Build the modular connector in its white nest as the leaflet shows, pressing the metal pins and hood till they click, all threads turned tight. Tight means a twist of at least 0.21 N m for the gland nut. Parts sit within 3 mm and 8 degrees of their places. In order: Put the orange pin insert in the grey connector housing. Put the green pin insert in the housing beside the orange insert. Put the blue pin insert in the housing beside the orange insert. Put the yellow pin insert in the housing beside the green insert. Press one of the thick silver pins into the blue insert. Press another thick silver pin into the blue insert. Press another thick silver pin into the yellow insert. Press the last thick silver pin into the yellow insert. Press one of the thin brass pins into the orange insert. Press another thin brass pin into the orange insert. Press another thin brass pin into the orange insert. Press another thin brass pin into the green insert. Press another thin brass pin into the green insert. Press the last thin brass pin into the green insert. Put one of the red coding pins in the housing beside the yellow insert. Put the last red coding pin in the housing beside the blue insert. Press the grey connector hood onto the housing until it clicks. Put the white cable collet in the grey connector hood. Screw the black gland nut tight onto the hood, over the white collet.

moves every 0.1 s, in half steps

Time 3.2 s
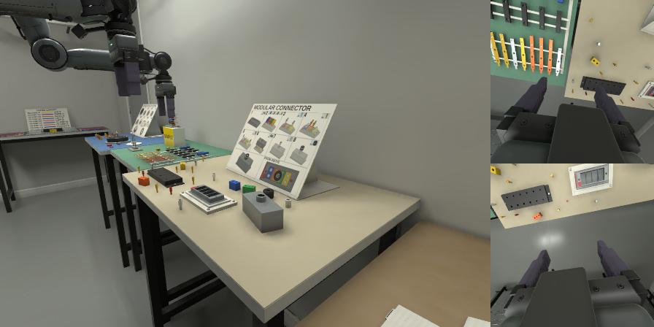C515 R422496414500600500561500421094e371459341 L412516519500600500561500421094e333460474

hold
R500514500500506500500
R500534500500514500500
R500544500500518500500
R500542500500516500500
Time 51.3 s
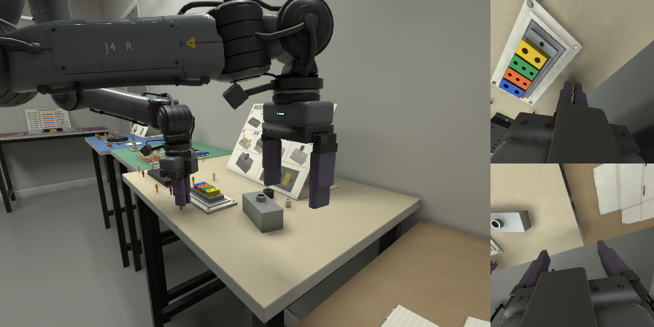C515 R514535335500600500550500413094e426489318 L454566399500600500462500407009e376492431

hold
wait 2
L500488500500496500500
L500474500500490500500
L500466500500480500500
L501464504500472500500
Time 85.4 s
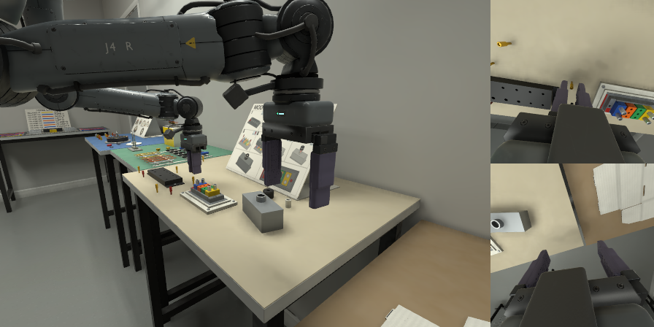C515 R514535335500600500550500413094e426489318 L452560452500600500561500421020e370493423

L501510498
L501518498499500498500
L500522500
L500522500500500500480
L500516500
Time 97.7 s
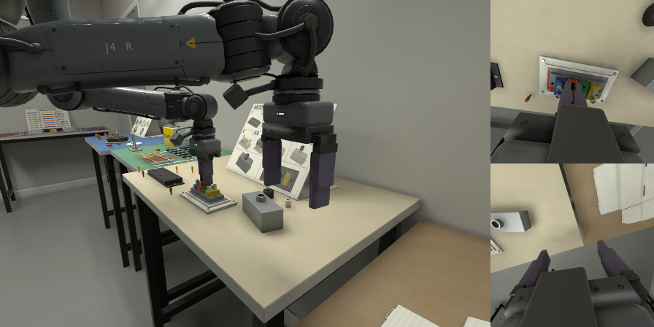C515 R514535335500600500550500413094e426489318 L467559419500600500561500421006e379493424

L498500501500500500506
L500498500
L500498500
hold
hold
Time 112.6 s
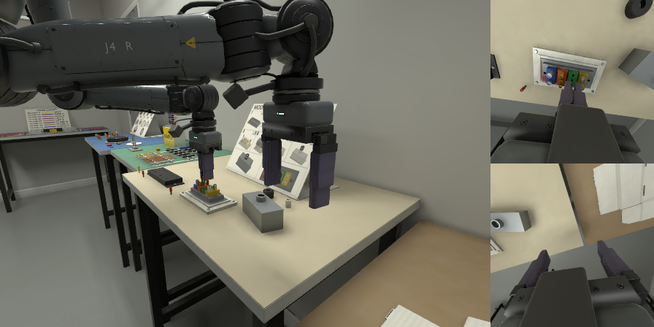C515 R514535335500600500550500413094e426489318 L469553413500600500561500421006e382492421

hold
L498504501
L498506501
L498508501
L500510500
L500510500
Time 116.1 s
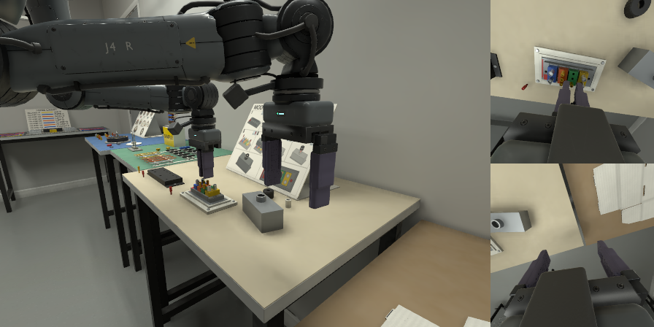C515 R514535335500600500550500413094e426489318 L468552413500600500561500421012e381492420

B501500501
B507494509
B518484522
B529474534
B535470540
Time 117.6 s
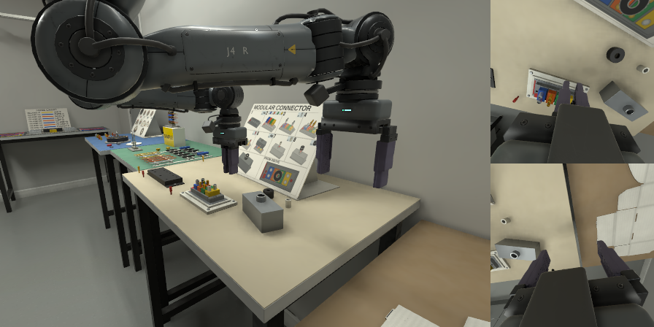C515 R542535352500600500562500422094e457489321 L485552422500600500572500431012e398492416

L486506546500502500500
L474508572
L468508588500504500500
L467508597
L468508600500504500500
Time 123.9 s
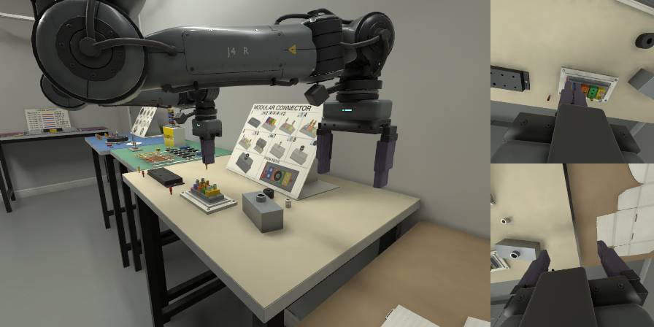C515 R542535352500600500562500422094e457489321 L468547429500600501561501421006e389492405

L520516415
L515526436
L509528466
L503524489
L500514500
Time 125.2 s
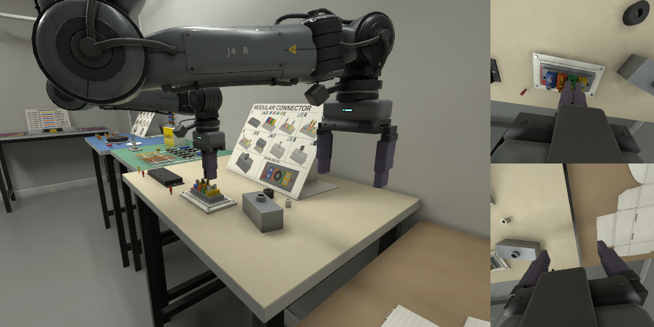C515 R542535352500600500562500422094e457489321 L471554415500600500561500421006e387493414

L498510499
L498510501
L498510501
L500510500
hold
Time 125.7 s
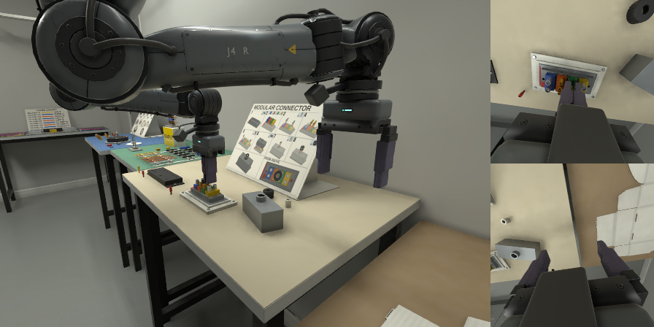C515 R542535352500600500562500422094e457489321 L471557415500600500561500421006e387493417

hold
hold
L500506500
L500514500
L500516500
L498516501
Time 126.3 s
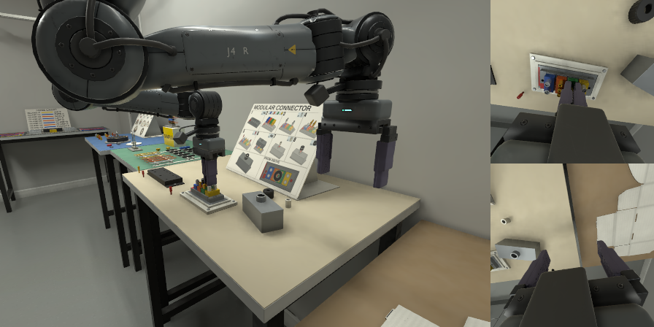C515 R542535352500600500562500422094e457489321 L471558415500600500561500421006e387493419

L498518501
L498518501
L498514501
hold
hold
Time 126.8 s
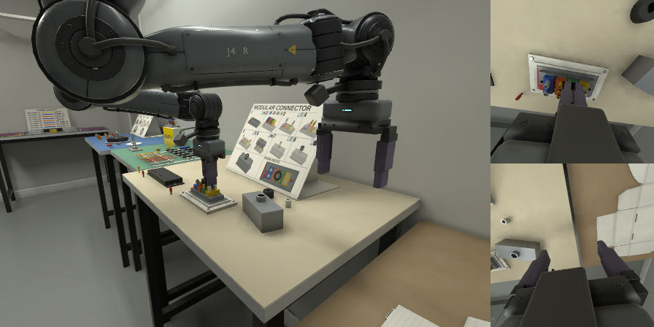C515 R542535352500600500562500422094e457489321 L471559415500600500561500421006e387492420

L500506500502500499510
L500500500502500499506
L500498500499500498500
hold
hold
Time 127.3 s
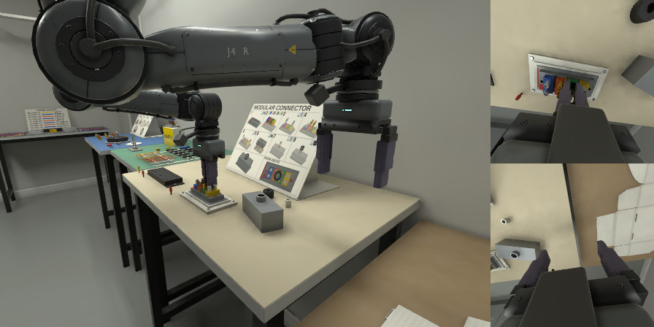C515 R542535352500600500562500422094e457489321 L471559415500600500561500421016e387493420

hold
hold
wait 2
L500482500
L500466500
L499468498
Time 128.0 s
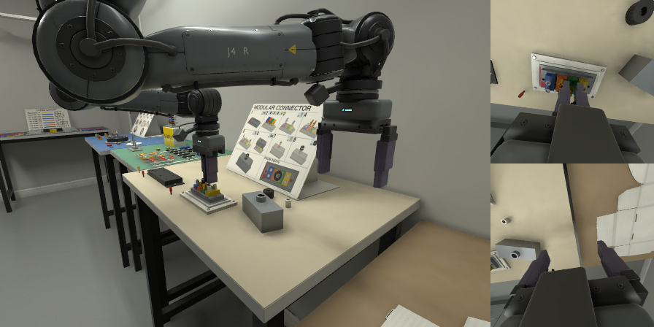C515 R542535352500600500562500422094e457489321 L471555415501600500561499421012e386493416

L500478500
L501488502
hold
hold
hold
B497498498
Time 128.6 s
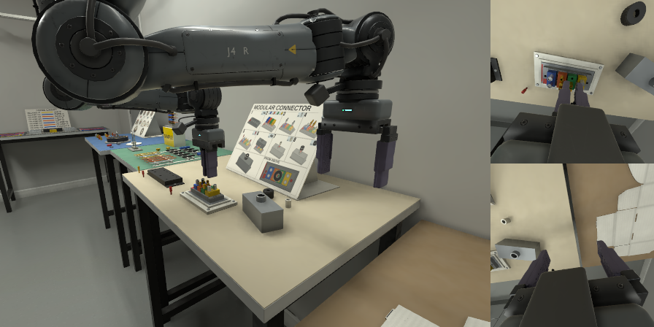C515 R542535352500600500562500422094e457489321 L471552415501600500561499421012e387492412

B489490491
B478479482
B468469475
B462464470
B461463469
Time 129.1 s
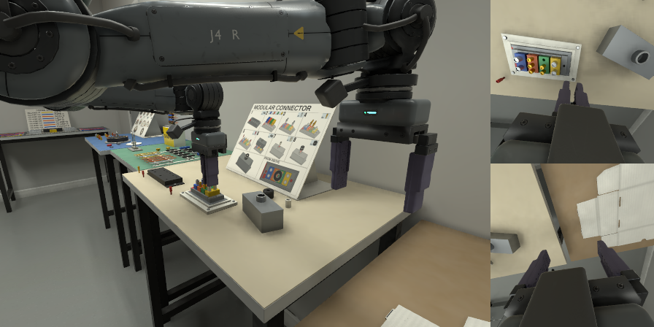C515 R540535326500600500556500417094e454489301 L474552393501600500556499417012e390492397

B464466472
B470473477
B481483485
B493493494
hold
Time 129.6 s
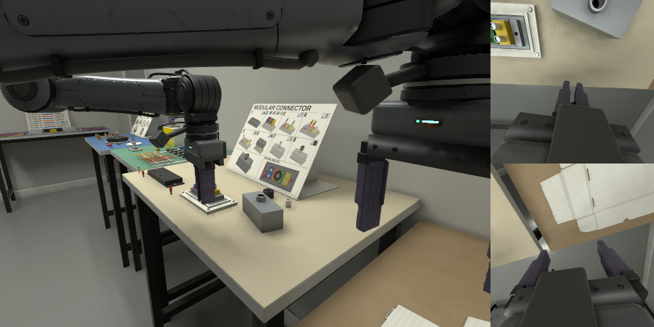C515 R536535298500600500550500413094e448489281 L475552371500600500549500413012e392492382

hold
hold
hold
hold
hold
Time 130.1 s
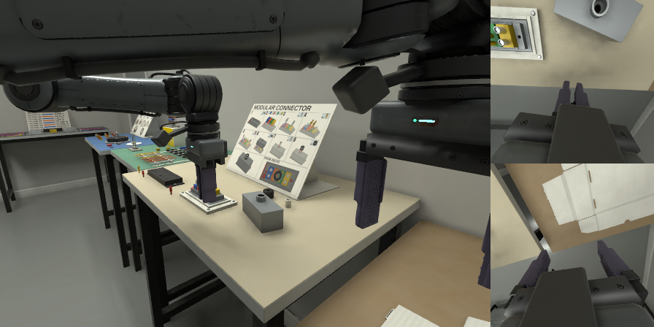C515 R537535300500600500550500413094e448489282 L475552372501600500549500413012e392492382

L486502518500500500508
L470504540500498500500
L453506563
L443508578500498500500
L439508586500496500500
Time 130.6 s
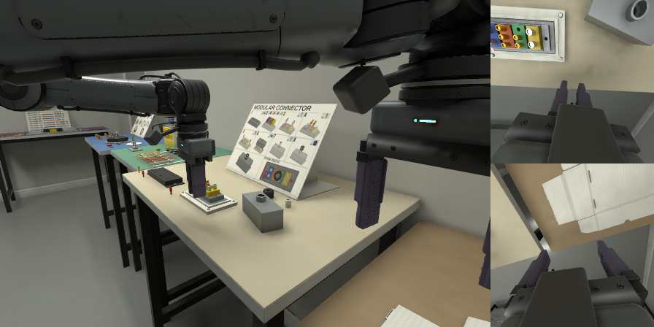C515 R537535300500600500550500413094e448489281 L466553385501600500551499414020e383491381

L437506586
L435504589500498500500
L435506589502496499500
L435506589502496501500
L436504591
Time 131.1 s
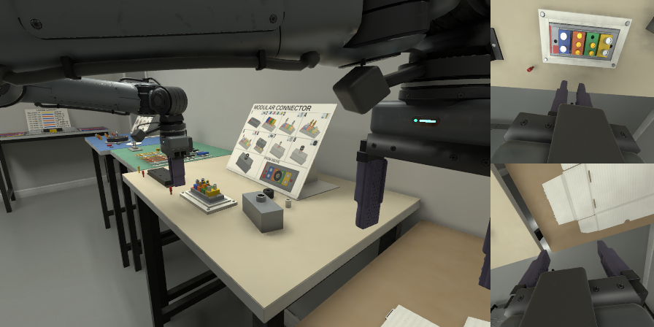C515 R536535300500600500550500413094e448489281 L448555410501600500553499415020e375489375

L439504586500496500500
L437502588
L436502591501496502500e543506482
L437502588e543506492
L437502586502498501500e545508512
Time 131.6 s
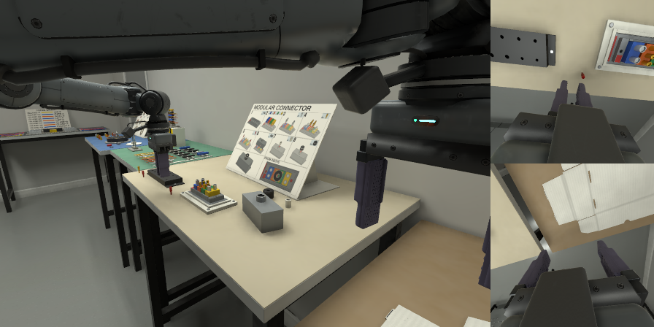C515 R537535300500600500550500413094e448489281 L430556434501600499556499417020e385490368

L436500591502496499500e545512527
L436500591e542510538
L437500588501496502500
L438500590
L439498592502496501500
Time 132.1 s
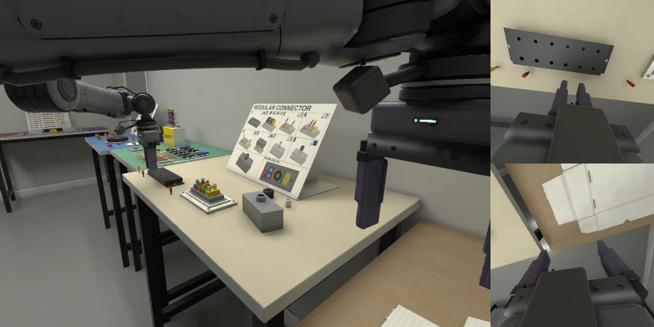C515 R537535300500600500550500413094e448489281 L413557458501600500558499419020e396493381

L436498591
L435500589500498500500
L435500589500496500500
L439500586
L446504573501498502500
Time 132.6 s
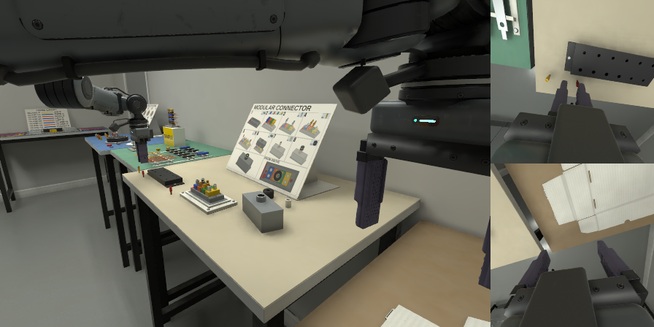C515 R537535300500600500550500413094e448489281 L395557483501600500561499420020e389490403

L458510557
L476514534502498499500
L489516513
L497512503
hold
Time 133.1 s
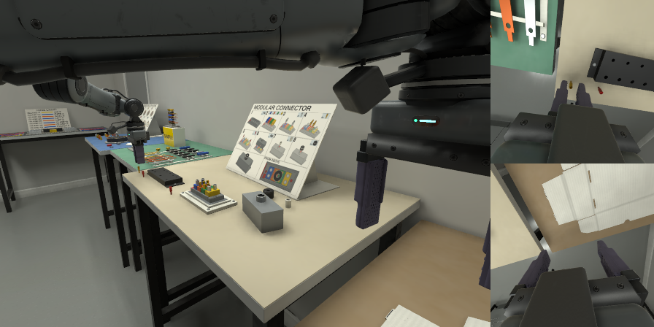C515 R537535300500600500550500413094e448489281 L389560491501600500562500421020e381487411

hold
hold
hold
L500510500
L501518502499500502500
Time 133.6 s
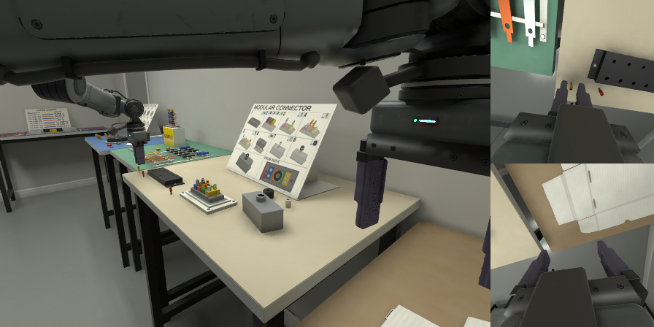C515 R537535300500600500550500413094e448489281 L389562491500600500562500421020e380487411

L501522502
L500520500500500500480
L498516499
L499510498
L501504502
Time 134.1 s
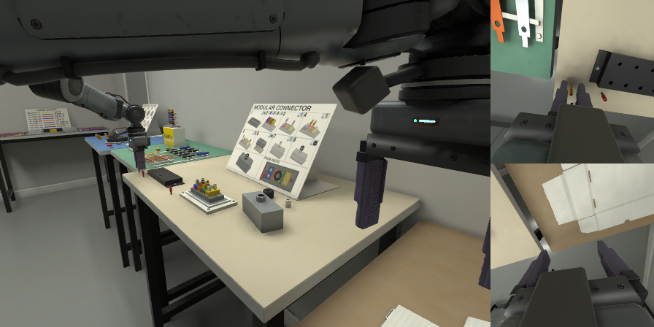C515 R537535300500600500550500413094e448489281 L389566492500600500562500421018e378486412

hold
hold
hold
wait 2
L502478499
L505456496
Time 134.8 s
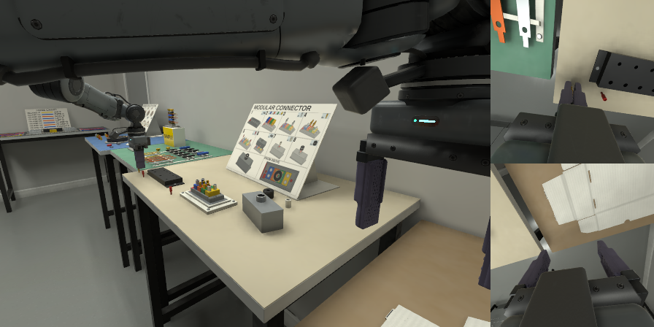C515 R537535300500600500550500413094e448489281 L389564492500600500561500421006e379486412

L515434487
L528424475500500500500
L548438455e616520455
L566462438e606516433
L576482429
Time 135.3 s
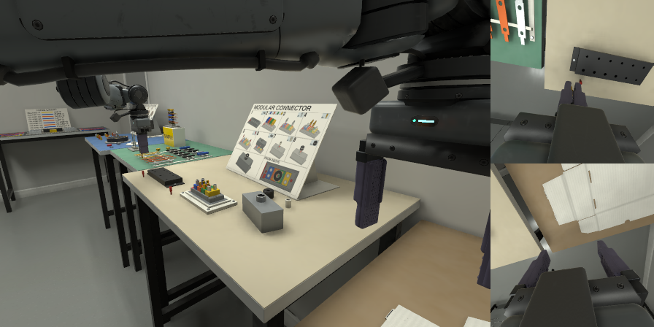C515 R537535300500600500550500413094e448489281 L399548483501600501562500421006e402491402

L576494431
L576500431
L580502430
L580502430
L578500430
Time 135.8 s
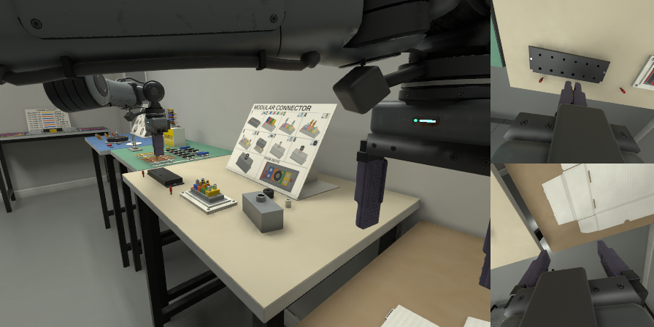C515 R537535300500600500550500413094e448489281 L420547463500600501561501421006e408492383

L577500433
L579502432
L578502430
L578500430
L577500433
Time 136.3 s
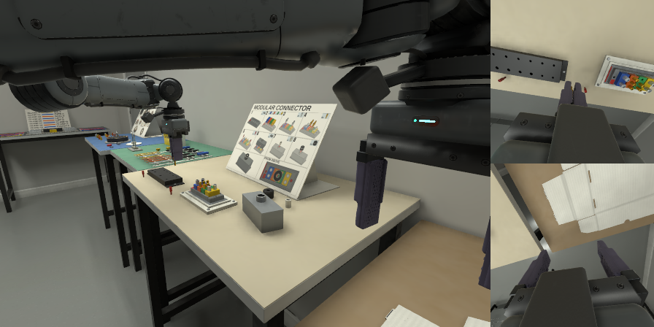C515 R537535300500600500550500413094e448489281 L442547444500600501562501421006e403491372

L577500433
L579502432
L579502432
L577504435
L573508436
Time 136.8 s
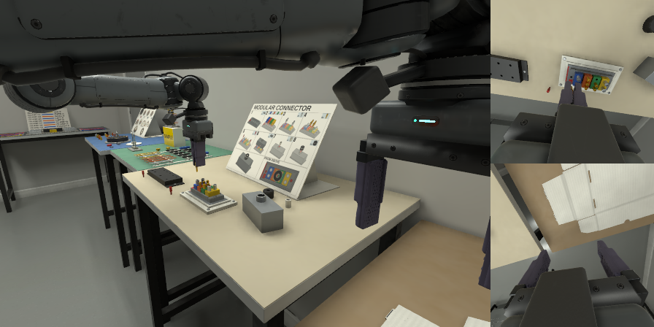C515 R537535300500600500550500413094e448489281 L463548425500600501562501421006e398492374

L560516448
L544524463
L522526481
L507522494
L500512500
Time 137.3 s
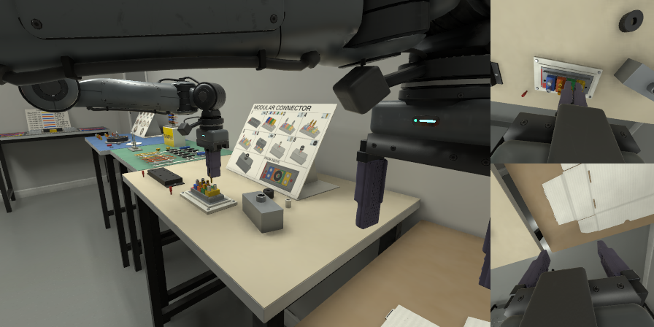C515 R537535300500600500550500413094e448489281 L473553416500600500562500421006e396493383

hold
hold
hold
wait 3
L499504502
L499508504
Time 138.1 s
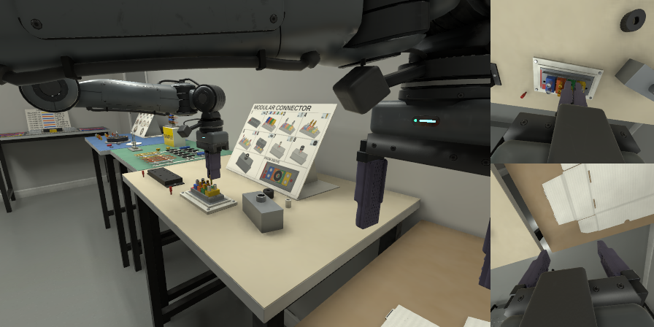C515 R537535300500600500550500413094e448489281 L473554416500600500561500421006e396493383

L499508504
L500510500
L499510498
L500508500
L501506502
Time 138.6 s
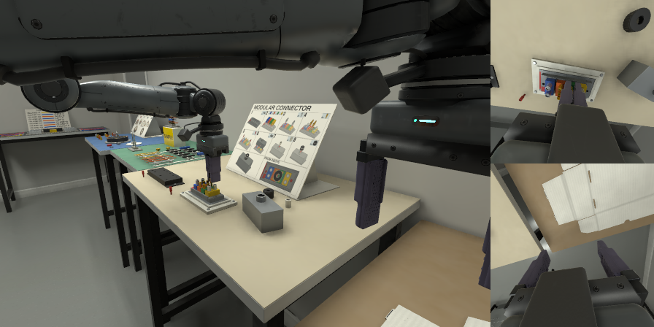C515 R537535300500600500550500413094e448489281 L473557417500600500561500421006e395493386

hold
hold
L500506500
L500512500
L498516501
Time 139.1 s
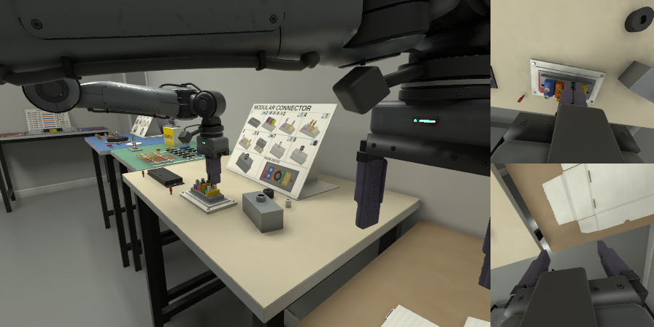C515 R537535300500600500550500413094e448489281 L473558417500600500561500421006e394493387

L498516501
L498518501
L498518501
L496514499
hold
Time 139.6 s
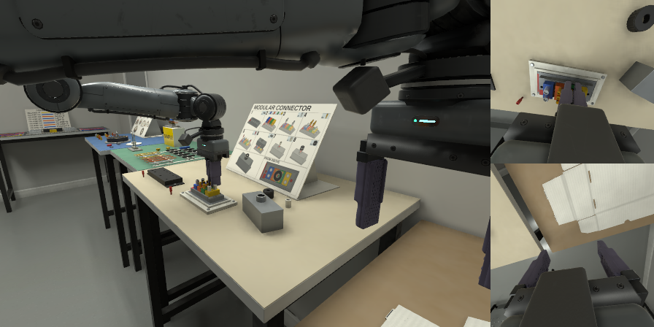C515 R537535300500600500550500413094e448489281 L473559417500600500561500421006e394493389

hold
hold
L498506501500500500510
L498500501500500500506
L498498501502500499500
hold
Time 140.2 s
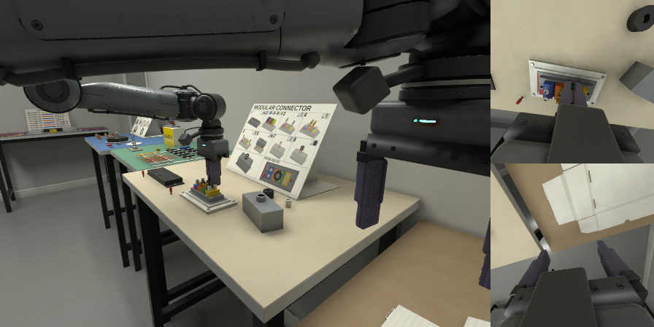C515 R537535300500600500550500413094e448489281 L473559417500600500561500421006e394493388

hold
hold
L502500499
hold
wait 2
L500478500500502500508
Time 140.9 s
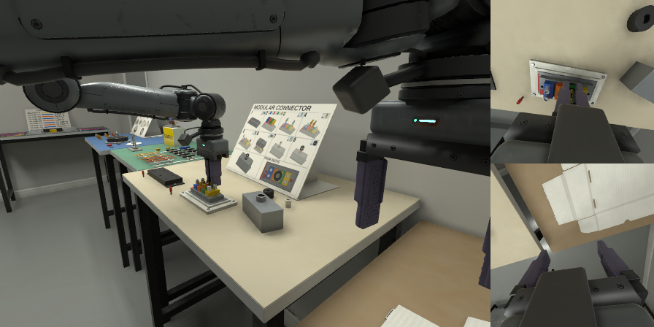C515 R537535300500600500550500413094e448489281 L473559417500600500561500421012e394493389

L492458502500506500500
L462462513500520500500
L428476524500532500500
L409490532501536502500e491494446
L405498533501536502500e488494456
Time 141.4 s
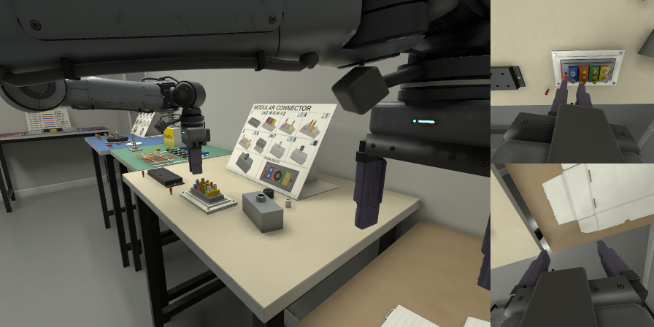C515 R536535300500600500550500413094e448489281 L457551422501600500540500409020e393492374

L409506532500536500500e476492465
L412514529500536500500e465492479
L438530522501530502500e447496517
L467542515501522502500
L486538508500512500500
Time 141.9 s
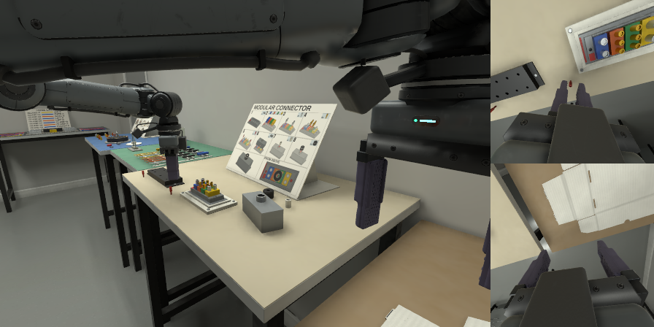C515 R537535300500600500550500413094e448489281 L440558429500600500514500401020e381491375

L494528502
L501516498500500500500
L502504499
hold
hold
hold
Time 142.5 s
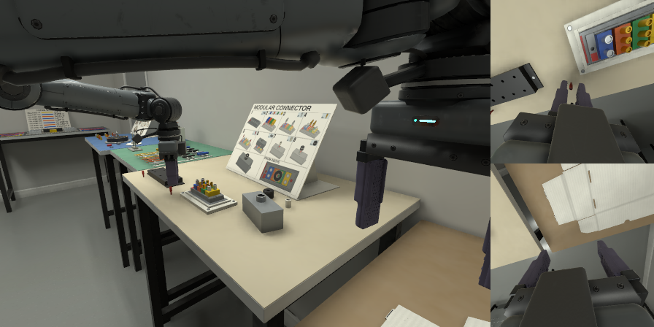C515 R537535300500600500550500413094e448489281 L440561428500600500514500401020e376490380

L500508500
L500516500
L499520502
L499520502500500500480
L500516500
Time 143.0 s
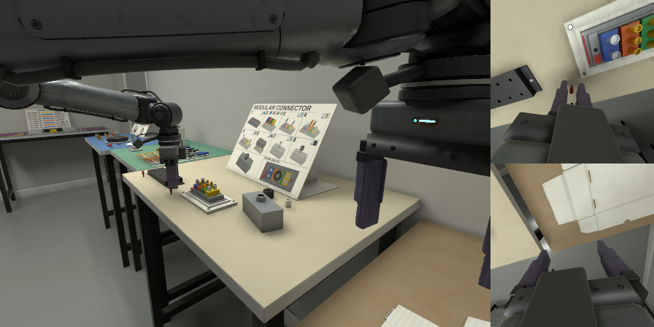C515 R537535300500600500550500413094e448489281 L440565429500600500514500401020e372489386

L499510498
hold
hold
hold
hold
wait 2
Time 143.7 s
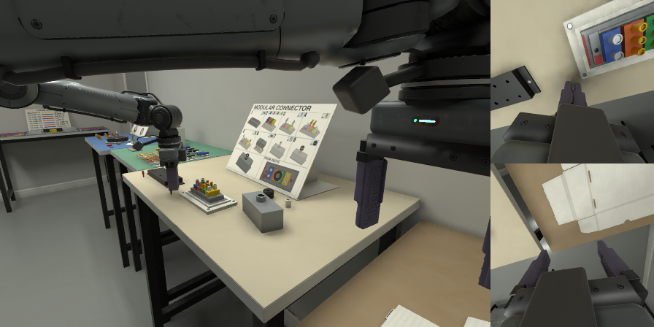C515 R537535300500600500550500413094e448489281 L440566428500600500514500401006e371489387

L502478499
L502454499500502500500
L506440498500512500500
L509436495500522500500e600506405
L520446484501530502500e586498420
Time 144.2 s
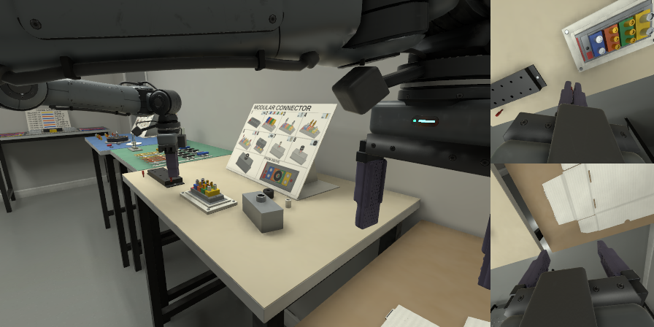C515 R537535300500600500550500413094e448489281 L441554428502600500505500400006e386491371

L534460472501536502500e547494454
L546476471501538502500e511498487
L551492467501538502500e494502508
L554500462500538500500
L554500462499538498500
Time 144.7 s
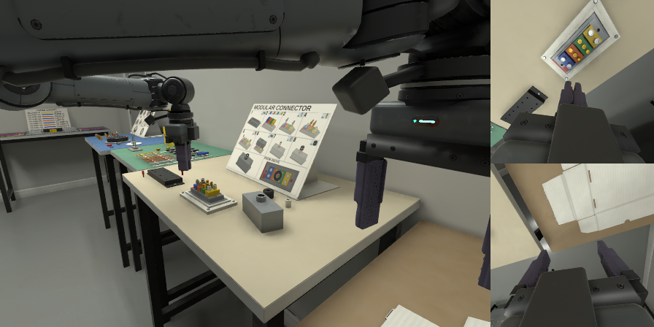C515 R536535300500600500550500413094e448489281 L454549419500600500470500405006e391491367

L554498464499538498500
L554500464500536500500
L554500464500536500500
L554500464500538500500e515504525
L552506465500536500500
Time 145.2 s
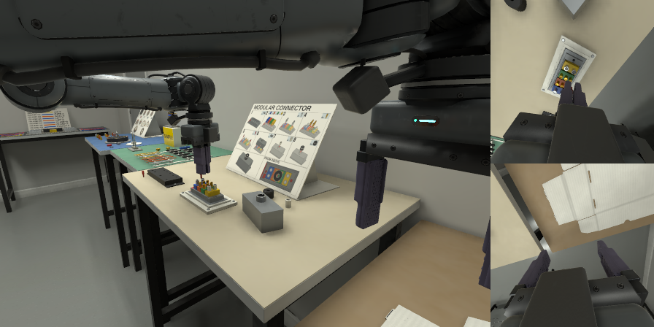C515 R537535300500600500550500413094e448489281 L469548409500600500438500422006e396492373

L549514468500534500500
L535524478499530498500
L519532486499522498500
L507532494500512500500
L502524499
